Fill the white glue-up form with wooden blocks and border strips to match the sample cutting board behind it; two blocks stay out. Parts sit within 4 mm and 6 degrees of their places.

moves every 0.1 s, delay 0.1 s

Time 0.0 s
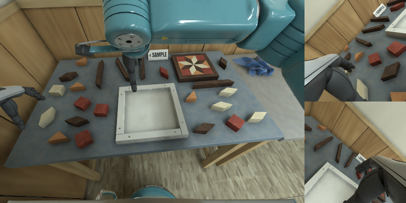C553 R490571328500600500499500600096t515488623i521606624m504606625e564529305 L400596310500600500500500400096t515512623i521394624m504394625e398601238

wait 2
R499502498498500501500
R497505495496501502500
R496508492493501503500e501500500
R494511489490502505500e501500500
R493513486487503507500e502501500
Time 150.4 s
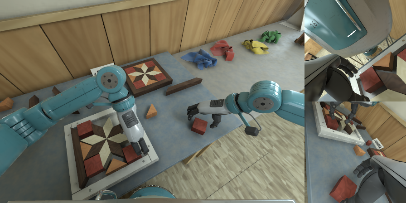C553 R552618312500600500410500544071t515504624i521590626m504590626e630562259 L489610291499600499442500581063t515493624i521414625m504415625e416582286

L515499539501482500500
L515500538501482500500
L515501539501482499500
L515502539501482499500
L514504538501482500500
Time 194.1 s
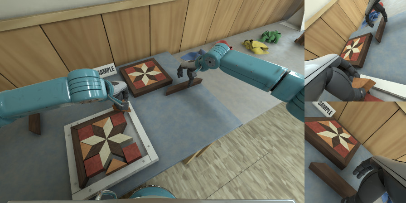C553 R544618371500600500457500590063t515508625i521586626m504586626e599562293 L477606326500600499485499401025t516474624i521435625m504433625e398568284

L554500509500481500500
L551502508500482500500
L546504507500484500500e558498514
L534507505501489500500e541491510
L522508504501493500500e526494505
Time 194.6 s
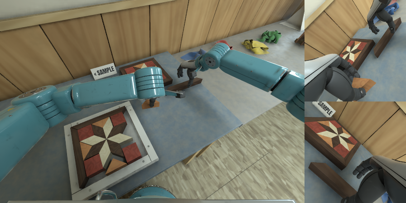C553 R544618371500600500457500590063t515508625i521586626m504586626e599562293 L503607330500600499517499401025t516474624i521435625m504433625e433572297

L510507502500496500500
Lt500488497
hold
hold
L501502499501502500500
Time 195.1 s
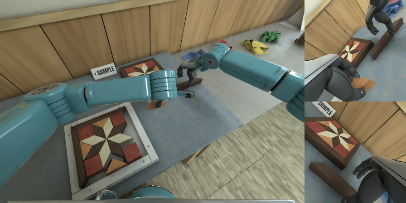C553 R544618371500600500457500590063t515508625i521586626m504586626e599562293 L507610331500600500522500402025t515474624i521435625m504433625e440571298

L501506498501504500500
L500517498500503500500
L500527499
L500526500
L500519500
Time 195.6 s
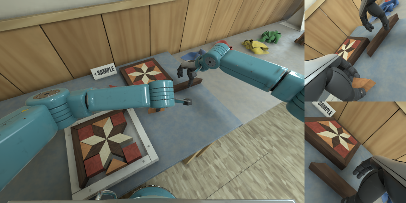C553 R544618371500600500457500590063t515508625i521586626m504586626e599562293 L508618330500600500518500402025t515474624i521435625m504433625e439574297

L500514500
L500511500
L500507500
L500505500
L500503500
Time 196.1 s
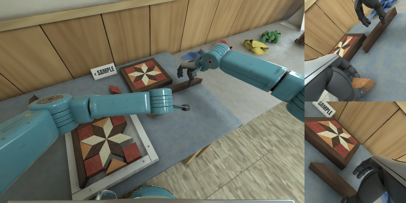C553 R544618371500600500457500590063t515508625i521586626m504586626e599562293 L508624330500600500518500402025t515474624i521435625m504433625e439577295

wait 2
Lt500494498i500503499m500503499
Lt500501500i500501500m500501500
Li500499500m500499500
Lt500501500i500498500m500498500
Lt500502500i500497500m500497500
Lt500503500i500497500m500497500
Lt500506500i500492500m500492500
Lm500494500
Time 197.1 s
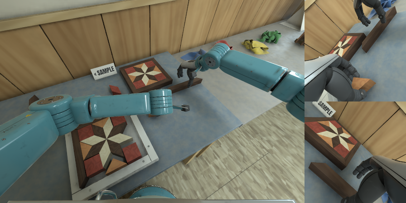C553 R544618371500600500457500590063t515508625i521586626m504586626e599562293 L508624330500600500518500402033t515478624i521431625m504429625e439578295

hold
hold
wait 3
L500498500
L500493500e499494503
L500485500
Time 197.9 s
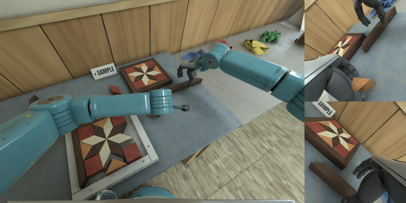C553 R544618371500600500457500590063t515508625i521586626m504586626e599562293 L508624330500600500518500402043t515482624i521424625m504424625e439578295

L493477499500502500500
L482470499500505500500
L467472499499508500500
L454481499499512500500e445486495
L447491499500514500500e435486486
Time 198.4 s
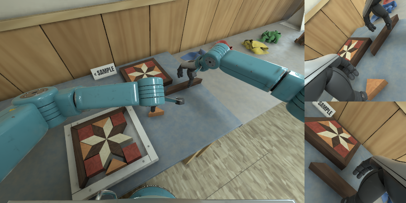C553 R544618371500600500457500590063t515508625i521586626m504586626e599562293 L500612330500600500512500401043t515482624i521424625m504424625e430572297

L444497499500514500500e434487477
L444499499500514500500e436487470
L444500498499515500500e439485464
L444500498499515500500e444482459
L443500499500514500500e450479456
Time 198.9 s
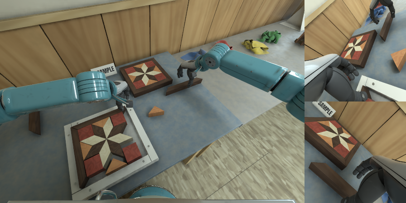C553 R544618371500600500457500590063t515508625i521586626m504586626e599562293 L471610329500600500485500401043t515482624i521424625m504424625e396565284

L443500499500514500500
L444500499500515500500
L444500498499515500500
L444501498499515500500
L444500499500514500500
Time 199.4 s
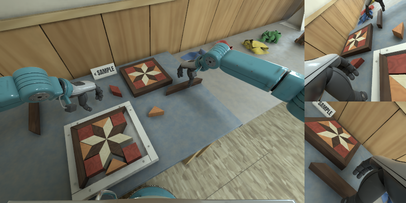C553 R544618371500600500457500590063t515508625i521586626m504586626e599562293 L441610328500600500459500409043t515482624i521424625m504424625e375553260

L443500499500514500500
L443500499500515500500
L444501499500515500500
L444501498500515500500
L445500498500515500500
